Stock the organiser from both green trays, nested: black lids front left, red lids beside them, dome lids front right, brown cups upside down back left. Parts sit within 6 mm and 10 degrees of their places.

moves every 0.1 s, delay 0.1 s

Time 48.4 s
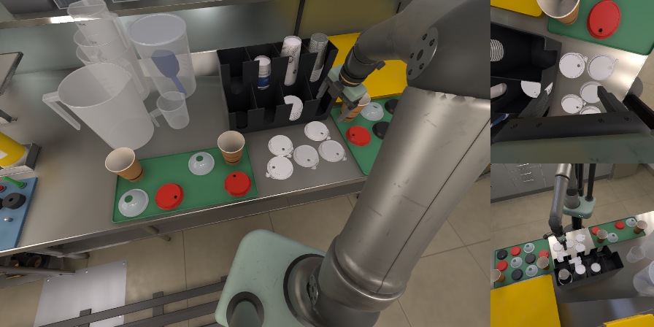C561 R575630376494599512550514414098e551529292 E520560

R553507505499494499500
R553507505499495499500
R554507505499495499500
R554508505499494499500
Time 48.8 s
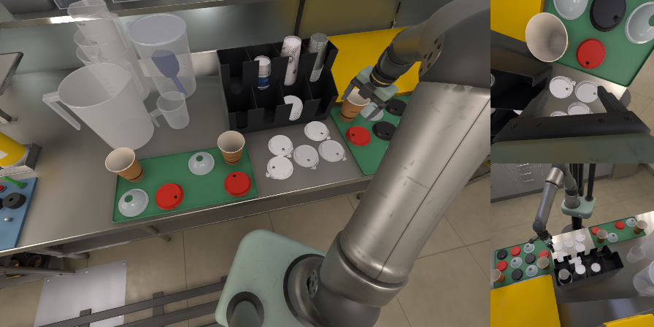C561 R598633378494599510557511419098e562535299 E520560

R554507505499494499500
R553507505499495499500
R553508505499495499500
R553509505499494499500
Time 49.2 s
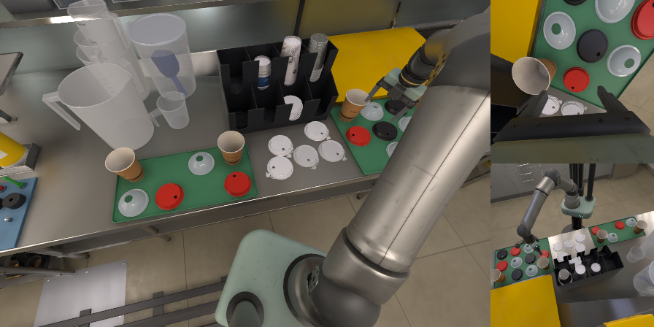C561 R622636380494600507564509424098e574545306 E520560

R549517505499495499500
R542529504500496500500
R529535503500497500500
R516534501
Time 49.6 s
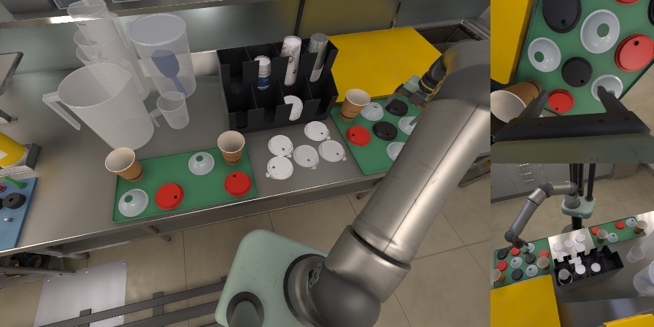C561 R642646381494600506570508429098e588559311 E520560

R505524501
R501511500500500499500
hold
hold
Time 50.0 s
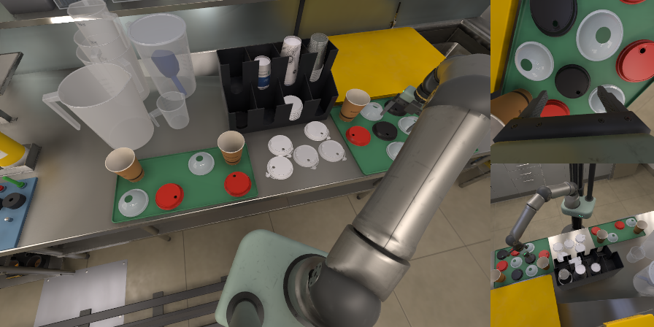C561 R645654381495600505570508429098e592566314 E520560

hold
R499510500
R499519501
R499523501
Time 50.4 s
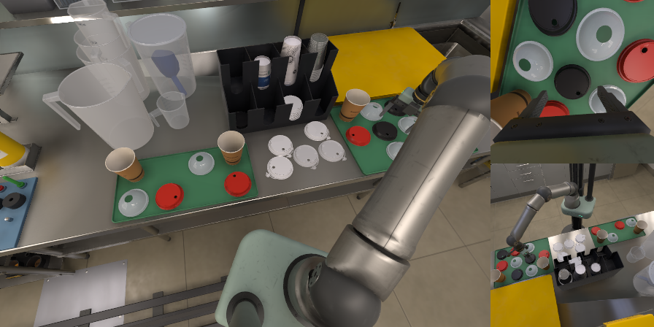C561 R645657381495600505570508429098e592566314 E520560

R500521500
R500518500
R500515500
R500508500
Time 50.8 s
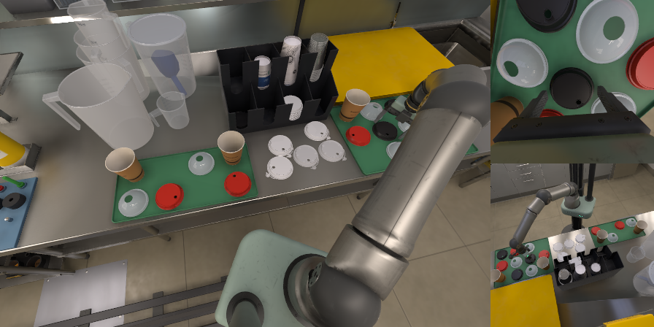C561 R644666381495600505570508429098e593570316 E520560

hold
hold
R500500500500500500486
hold
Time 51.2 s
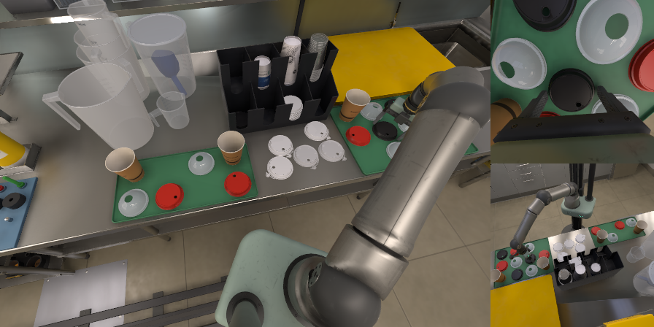C561 R645667382495600505570508429095e594571316 E520560

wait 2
R500500500500500500494
R500499500
R500496500
R500487500
R500476500
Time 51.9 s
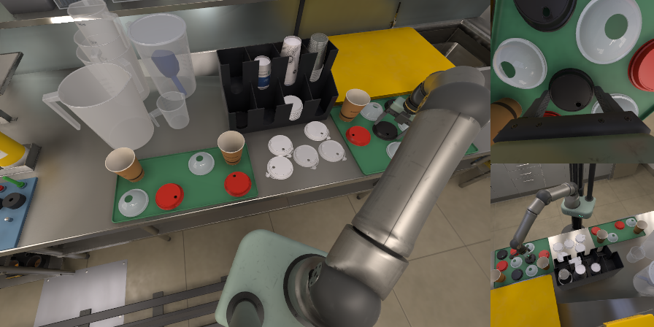C561 R644666381495600505570508429087e593571316 E520560

R500463500
R498454500
R492452500500501501500
R483456499500502501500
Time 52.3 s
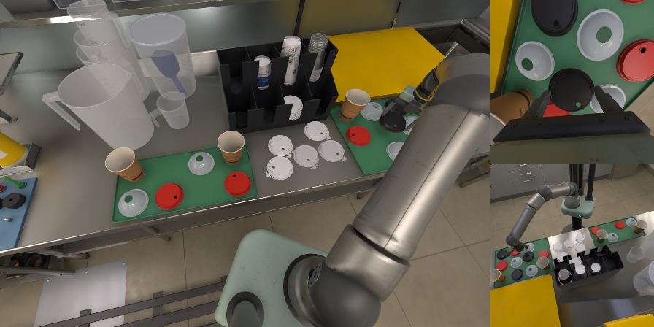C561 R644651382495600506570508429087e591564313 E520560

R471465498501503501500
R461474498502504501500
R454484498502505501500
R450492498502506501500
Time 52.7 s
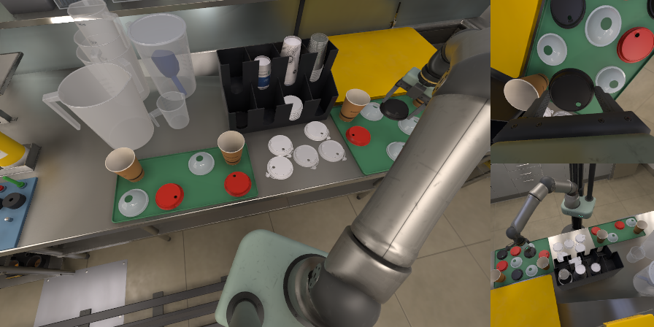C561 R632635381494599508567510426087e582551308 E520560

R448495498502506502500
R448496498502506502500
R448496498502506502500
R448496498502506501500
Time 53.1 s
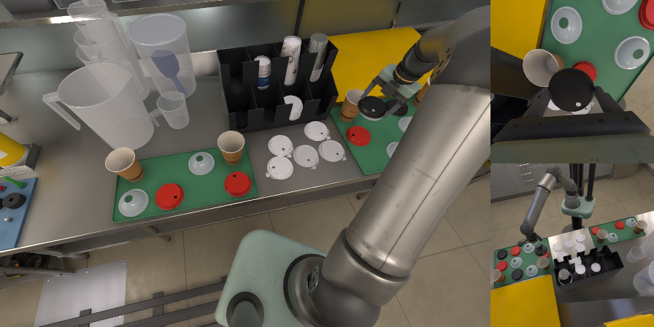C561 R610633381493599512559514421087e570540302 E520560

R448496497502506501500
R448496497502506502500
R448495498502506502500
R448496498502506502500
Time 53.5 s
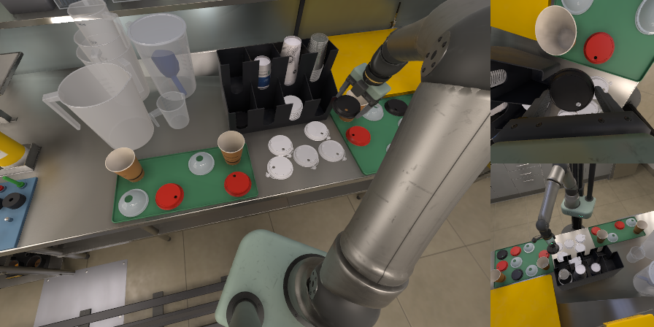C561 R587631380493598516551518416087e559533296 E520560

R448496498502506501500
R448495498502506501500
R448495498502506502500
R448496498503506502500
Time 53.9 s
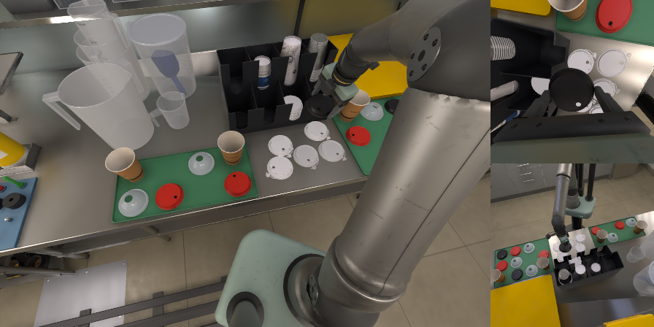C561 R564629379493598520543521412087e549528290 E520560

R448496498503506501500
R448496498502506501500
R448496498502506502500
R449496497502506502500
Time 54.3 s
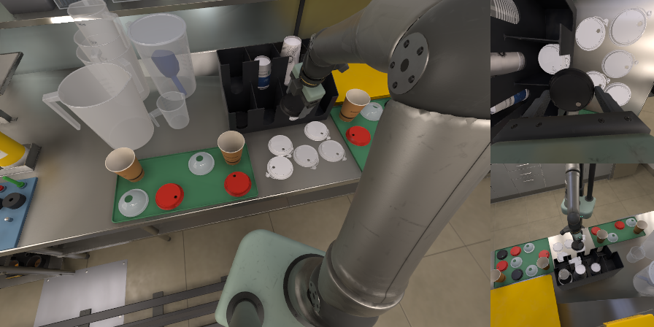C561 R541627379493597525534526409087e541526285 E520560

R449496498502506501500
R448496499502506501500
R449496501503505502500
R453497505503505502500
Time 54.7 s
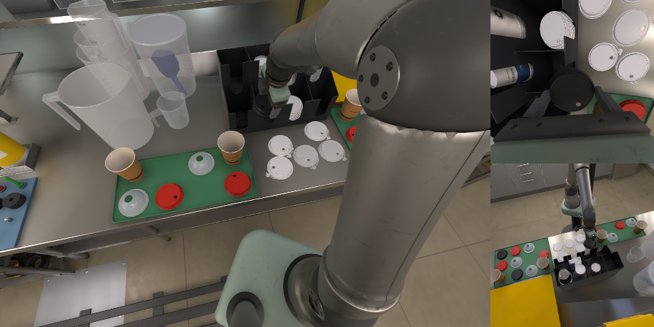C561 R518625378494596528525529407087e533526283 E520560

R461500515502504501500
R470502526501503501500
R481503530e482516523
R490503527e487514520
